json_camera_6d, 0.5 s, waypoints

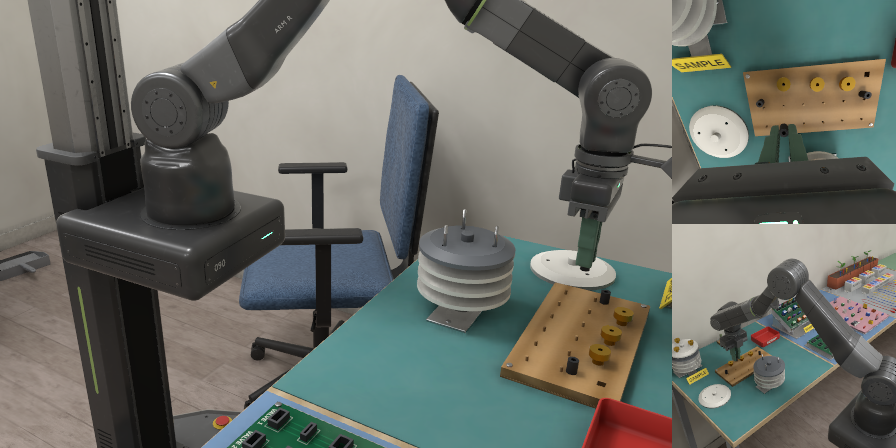R 346 43 869, 0 92 39, -53 33 -78, 12. Base. Camera 480, 0 -92 -39
{"arm": {"position": [0.346, 0.043, 0.869], "rotation": [0.849, 0.203, -0.488, -0.529, 0.332, -0.781], "gripper": 0.012}, "base": [0.000, 0.000, 0.000]}

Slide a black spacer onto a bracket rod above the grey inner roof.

{"arm": {"position": [0.225, -0.030, 0.844], "rotation": [0.849, 0.206, -0.487, -0.529, 0.332, -0.781], "gripper": 0.008}, "base": [0.000, 0.000, 0.000]}
